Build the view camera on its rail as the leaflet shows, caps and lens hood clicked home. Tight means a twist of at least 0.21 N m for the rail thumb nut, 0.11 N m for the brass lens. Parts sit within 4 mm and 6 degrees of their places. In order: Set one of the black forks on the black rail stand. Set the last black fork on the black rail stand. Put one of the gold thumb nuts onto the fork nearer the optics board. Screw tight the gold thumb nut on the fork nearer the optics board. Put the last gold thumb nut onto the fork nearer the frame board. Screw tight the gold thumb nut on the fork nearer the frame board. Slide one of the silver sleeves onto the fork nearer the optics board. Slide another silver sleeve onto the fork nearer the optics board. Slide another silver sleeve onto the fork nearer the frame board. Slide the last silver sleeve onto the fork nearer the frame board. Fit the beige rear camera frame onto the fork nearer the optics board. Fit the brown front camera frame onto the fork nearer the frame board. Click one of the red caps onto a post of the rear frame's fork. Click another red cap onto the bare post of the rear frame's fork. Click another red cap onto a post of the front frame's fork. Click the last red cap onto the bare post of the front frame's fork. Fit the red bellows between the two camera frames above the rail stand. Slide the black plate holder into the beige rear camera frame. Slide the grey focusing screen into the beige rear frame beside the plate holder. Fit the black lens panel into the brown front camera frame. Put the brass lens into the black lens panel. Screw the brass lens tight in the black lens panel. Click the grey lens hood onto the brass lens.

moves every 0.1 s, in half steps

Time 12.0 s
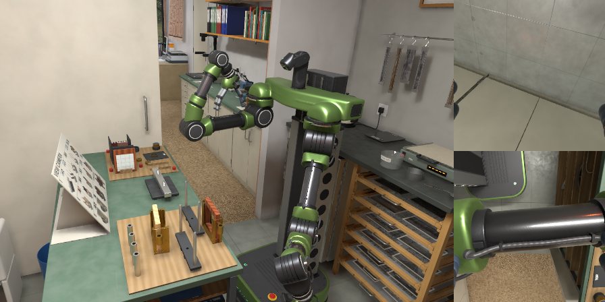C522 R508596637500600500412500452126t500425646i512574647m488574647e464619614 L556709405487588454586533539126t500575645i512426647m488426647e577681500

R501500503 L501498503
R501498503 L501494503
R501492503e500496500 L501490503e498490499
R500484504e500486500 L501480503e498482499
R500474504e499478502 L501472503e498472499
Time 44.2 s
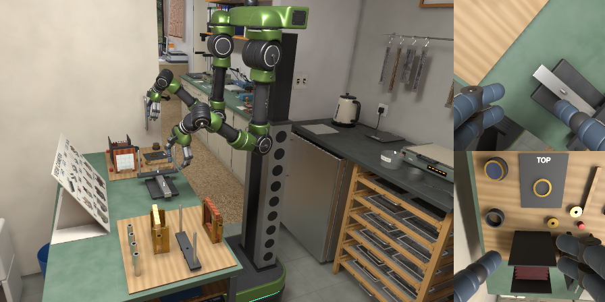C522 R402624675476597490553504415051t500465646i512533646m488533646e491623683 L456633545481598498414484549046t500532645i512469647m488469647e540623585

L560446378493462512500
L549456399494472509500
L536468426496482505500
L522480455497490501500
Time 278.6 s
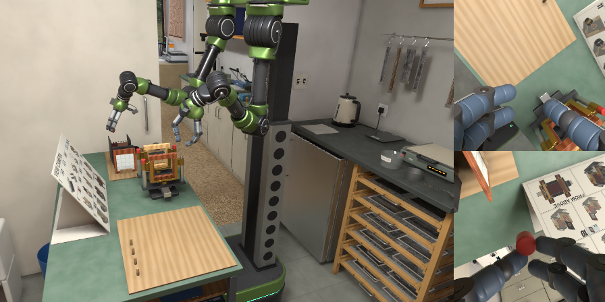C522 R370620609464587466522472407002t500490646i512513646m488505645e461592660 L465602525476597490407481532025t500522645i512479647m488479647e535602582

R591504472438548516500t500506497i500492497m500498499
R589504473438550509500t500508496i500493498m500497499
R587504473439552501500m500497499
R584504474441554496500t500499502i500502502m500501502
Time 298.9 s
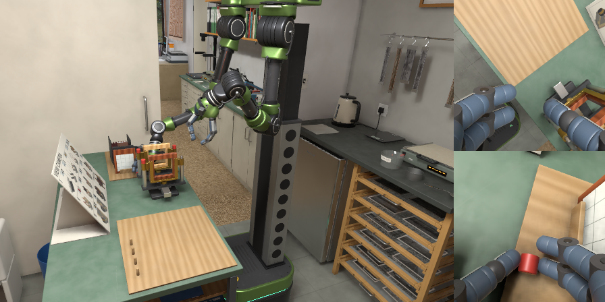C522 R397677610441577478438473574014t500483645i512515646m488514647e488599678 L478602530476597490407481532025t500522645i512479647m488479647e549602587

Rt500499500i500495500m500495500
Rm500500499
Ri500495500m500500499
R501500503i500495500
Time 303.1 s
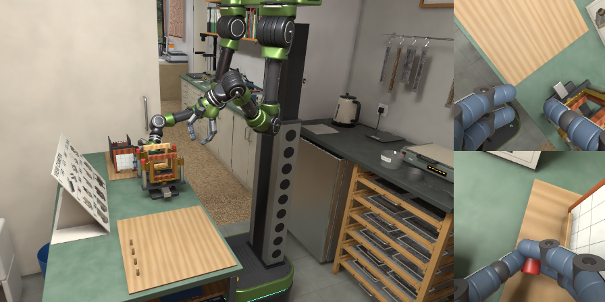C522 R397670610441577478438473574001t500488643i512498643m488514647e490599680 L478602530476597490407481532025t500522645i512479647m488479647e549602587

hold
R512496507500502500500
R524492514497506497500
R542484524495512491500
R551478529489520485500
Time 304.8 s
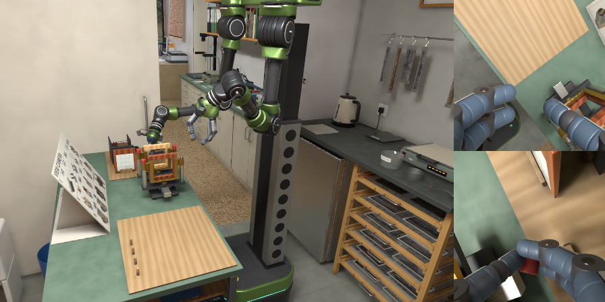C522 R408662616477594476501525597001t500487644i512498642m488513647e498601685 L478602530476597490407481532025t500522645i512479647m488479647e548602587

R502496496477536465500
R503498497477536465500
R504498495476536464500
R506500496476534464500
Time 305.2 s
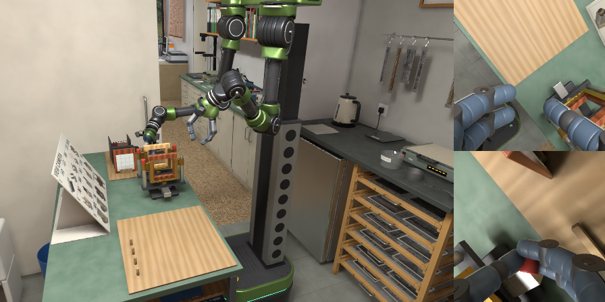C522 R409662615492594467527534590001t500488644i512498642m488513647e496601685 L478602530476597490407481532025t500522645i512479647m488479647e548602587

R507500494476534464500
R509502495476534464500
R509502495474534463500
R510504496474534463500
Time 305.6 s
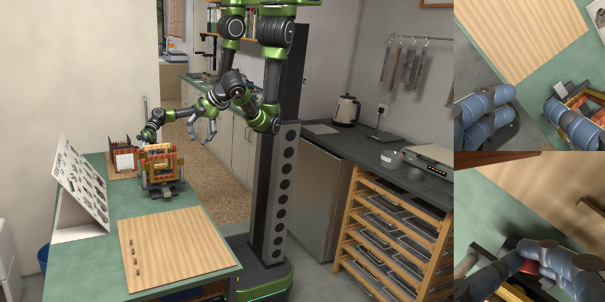C522 R410662614502590456549538579001t500488644i512498642m488513647e495601686 L478602530476597490407481532025t500522645i512479647m488479647e549602587

R511506494474532463500
R514506493473532465500
R516508493473532465500
R516508493471532465500
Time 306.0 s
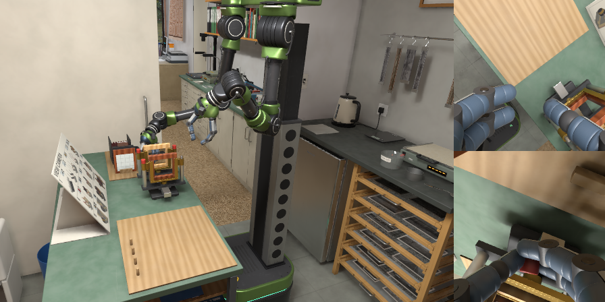C522 R412663612511578439573535559001t500488644i512498642m488513647e496601686 L478602530476597490407481532025t500522645i512479647m488479647e549602587

R517508494473530465500
R515506495474528468500i500498499m500484493
R515506495478522474500
R512504496482518480500
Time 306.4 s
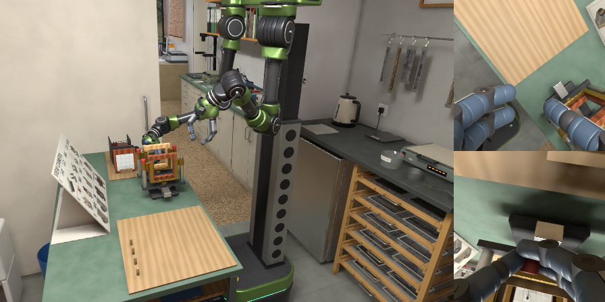C522 R415664611514566426587527541001t500487644i512498642m488513647e498601687 L478602530476597490407481532025t500522645i512479647m488479647e548602587

R510504497488512487500
hold
hold
hold
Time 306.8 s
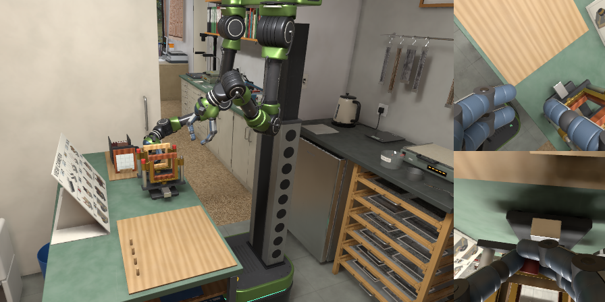C522 R416664610514561422591523535001t500487644i512498642m488513647e499601687 L478602530476597490407481532025t500522645i512479647m488479647e548602587

R504504500499500502500
R507508499498500504500
R509512499
R509514499498500504500
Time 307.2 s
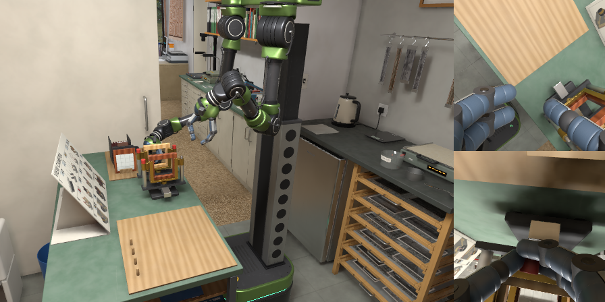C522 R416666610513561422591525534001t500487644i512498642m488513647e499601687 L478602530476597490407481532025t500522645i512479647m488479647e548602587

R506514500
R503516499
R502514501
R502512501
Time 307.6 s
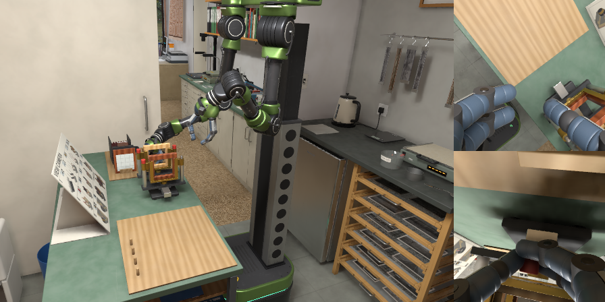C522 R417668610513560421590526534001t500487644i512497642m488513647e498601687 L478602530476597490407481532025t500522645i512479647m488479647e548602587

R502508501
hold
hold
hold
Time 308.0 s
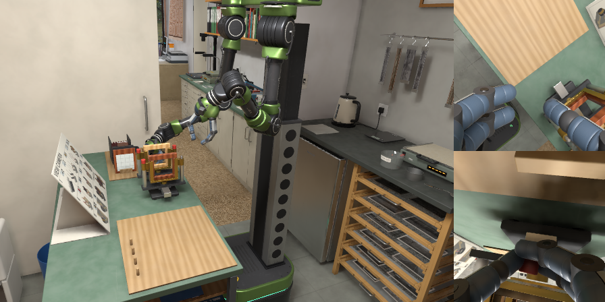C522 R417669610513560421590526534000t500487645i512496641m488513647e498601687 L478602530476597490407481532025t500522645i512479647m488479647e548602587

R500500500
R502498501t500507497m500489495
Rt500502499m500496499
R502498501t500499500i500501500m500501500
Rt500498500i500502500m500502500
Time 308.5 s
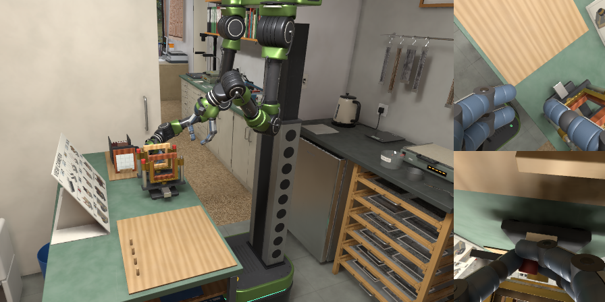C522 R417669610513560421590526534002t500486645i512496642m488513647e498601687 L478602530476597490407481532025t500522645i512479647m488479647e548602587

Rt500497500i500504500m500504500
Rt500496500i500505501m500505500
Rt500495500i500517503m500506500
Ri500522505m500506500
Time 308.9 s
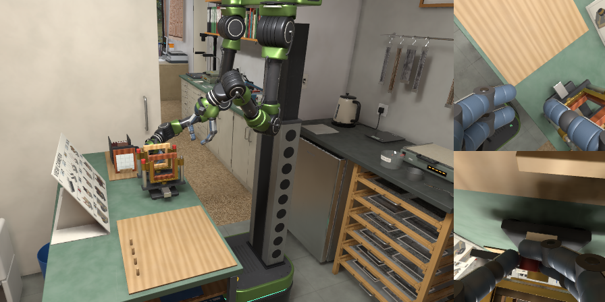C522 R417669610513560421590526534010t500481645i512501641m488516646e498601687 L478602530476597490407481532025t500522645i512479647m488479647e548602587

Rt500499500i500525505
Ri500522505m500504500
Ri500520505m500504501
R504496500i500516504
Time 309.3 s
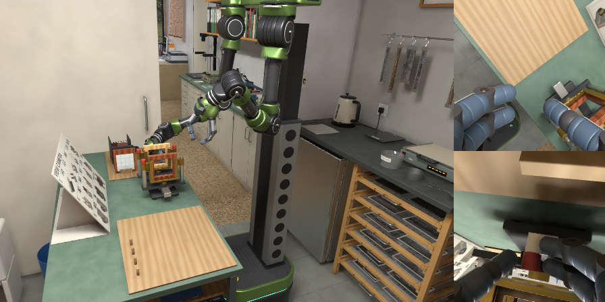C522 R416669610512560421590526534021t500480645i512518644m488519646e498601687 L478601531476597490407481532025t500522645i512479647m488479647e548602587

R504494506i500514504
R504488512i500511504
R503484519i500507503m500498501
R500480522i500497501m500497500
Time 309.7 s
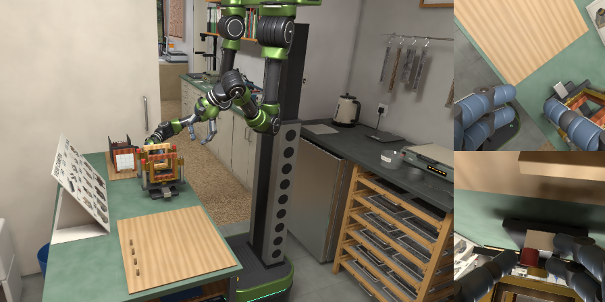C522 R416667612513560421590526534029t500480645i512531649m488522647e499601688 L478602530476597490407481532025t500522645i512479647m488479647e549602587

R497482523i500489499m500496500
Ri500488498
R499494508i500491498
hold
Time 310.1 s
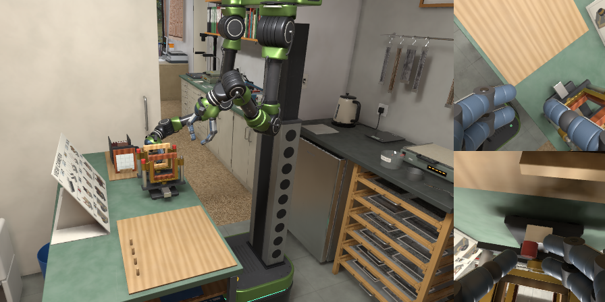C522 R416665614513560421590526534022t500480645i512521648m488518647e500601688 L478602530476597490407481532025t500522645i512479647m488479647e549602587

hold
hold
R498488510504498502500
R492476520508498501500
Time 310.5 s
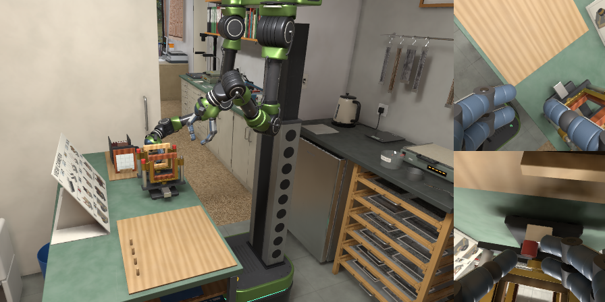C522 R416664615513561422590526535021t500480645i512519647m488518647e501601688 L478602530476597490407481532025t500522645i512479647m488479647e548602587

R482452538521496502500
R476432553537492504500
R469416565553490508500
R466408575565488509500t500497501i500503500m500503500
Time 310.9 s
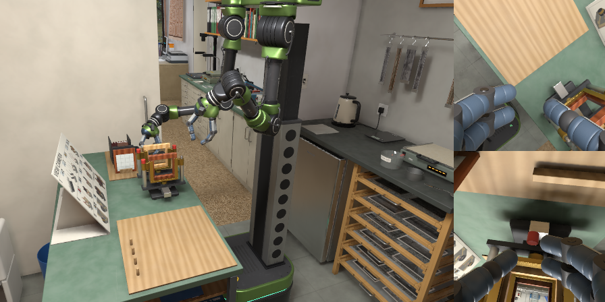C522 R412655623514574434588521543021t500480645i512519647m488518647e502602689 L478602530476597490407481532025t500522645i512479647m488479647e548602587

R462404577573488512500
R461402579575490513500m500503500
R462404577568490513500t500499500
R467410571558492511500
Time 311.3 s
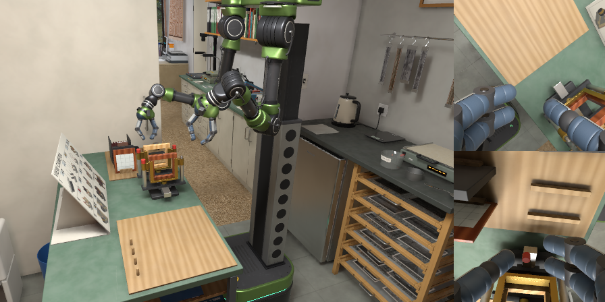C522 R405638638510596475583506555026t500478646i512522647m488521647e496601687 L478602530476597490407481532025t500522645i512479647m488479647e548602587

R475430557540492508500
R484452539526494504500
R493474523
hold
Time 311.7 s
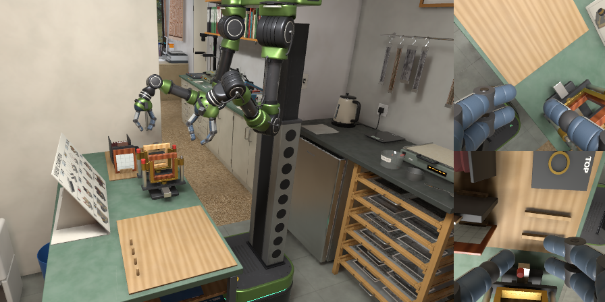C522 R402630645508599490582500558026t500478646i512522647m488521647e491600685 L478602530476597490407481532025t500522645i512479647m488479647e549602587

hold
hold
R502498501
hold
B500503500
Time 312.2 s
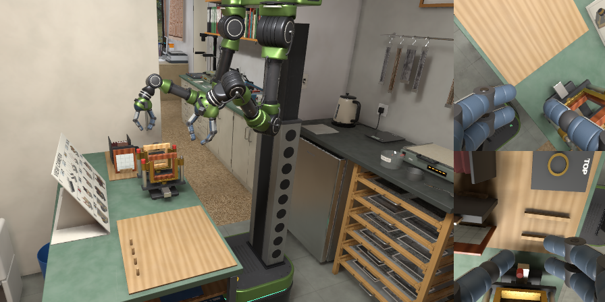C522 R401630645508599490582499558026t500478646i512522647m488521647e491600685 L478602530476597490407481532025t500522645i512479647m488479647e549602587

B500513500
B500527500
B500540500
B500549500
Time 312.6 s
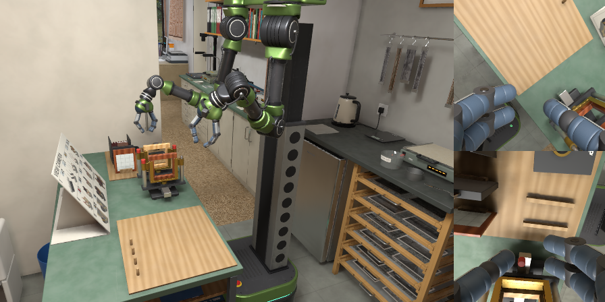C522 R406630634508599489582500558026t500478646i512522647m488521647e495600676 L482601520477597489407481532025t500522645i512479647m488479647e552602577

B501553500
B501553500
B500548500
B500539500
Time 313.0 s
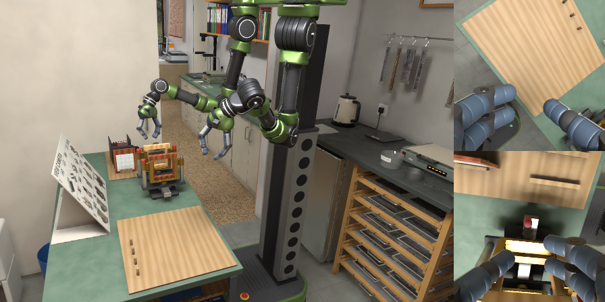C522 R415630611508599491582499558026t500478646i512522647m488521647e503600655 L492602496476597490407480532025t500522645i512479647m488479647e561602556

B500527500
B500514500
hold
hold
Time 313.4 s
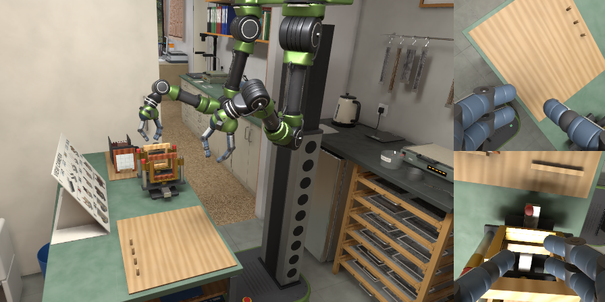C522 R417630608508599490582499558026t500478646i512522647m488521647e506600648 L493602493476597490407481532025t500522645i512479647m488479647e564602550

hold
hold
hold
hold
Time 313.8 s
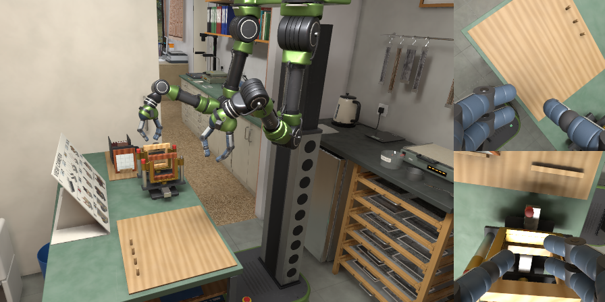C522 R416630608508599490582500558026t500478646i512522647m488521647e506600648 L493601493477597490407481532025t500522645i512479647m488479647e564602550

R503498499
hold
hold
hold
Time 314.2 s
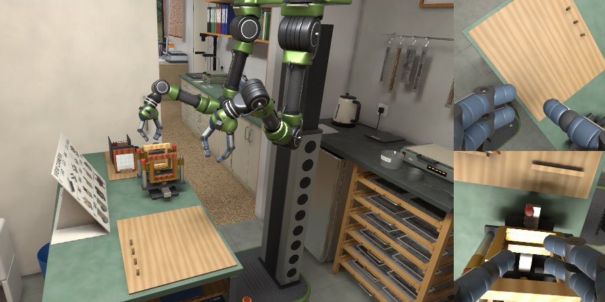C522 R417630608508599490582499558026t500478646i512522647m488521647e506600648 L493602493476597490407481532025t500522645i512479647m488479647e564602550

hold
hold
R502514501
R502532501
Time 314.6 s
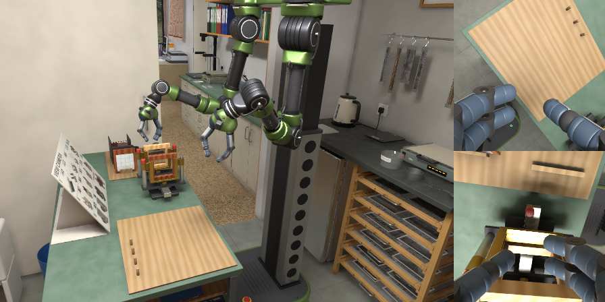C522 R416631608508599490582499558026t500478646i512522647m488521647e506600648 L493602493476597490407481532025t500522645i512479647m488479647e564602550

R501566503
R501592503
R503610503
R504612502
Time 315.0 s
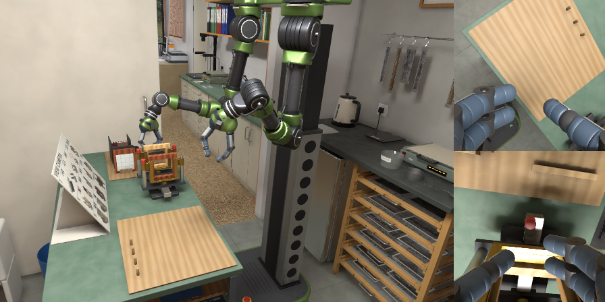C522 R416647608508599490582499558026t500478646i512522647m488521647e508600649 L493602493476597490407481532025t500522645i512479647m488479647e564602550

R504590500
R504564500
R503532499
R502514501
